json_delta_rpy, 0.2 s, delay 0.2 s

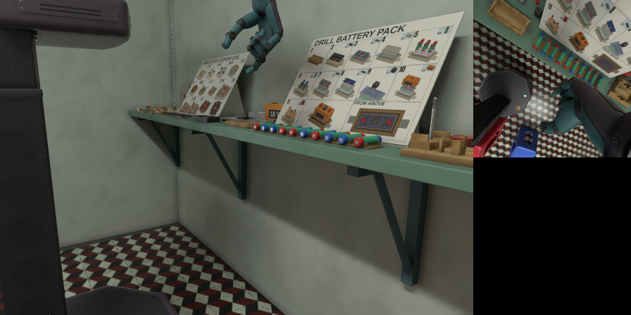R 333 -240 982, -67 11 -74, 74 -4 -67, 41, tips 15 8 125, 15 85 126, 6 44 74, -10 40 66, -21 39 60. Base. Camera -60 -867 907, 51 84 -19, 85 -52 0

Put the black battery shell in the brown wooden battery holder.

{"arm": {"position": {"x": 13.5, "y": 44.6, "z": -10.4}, "rotation": {"roll": -5.6, "pitch": 0.4, "yaw": 0.3}}}
